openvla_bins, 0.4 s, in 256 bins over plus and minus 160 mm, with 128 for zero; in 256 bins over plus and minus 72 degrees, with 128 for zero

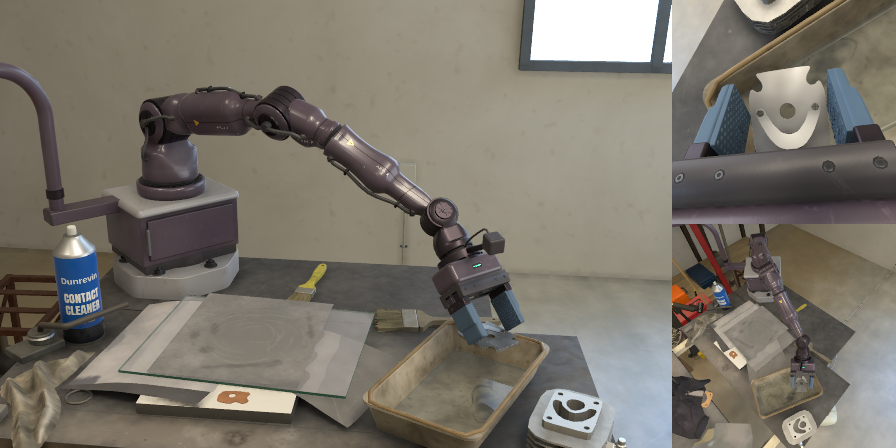R 229 148 1116, 40 87 -30, -82 19 -54, 66. Camera 616, 0 -94 -34

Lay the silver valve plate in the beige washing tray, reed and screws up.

127 146 133 128 128 128 151
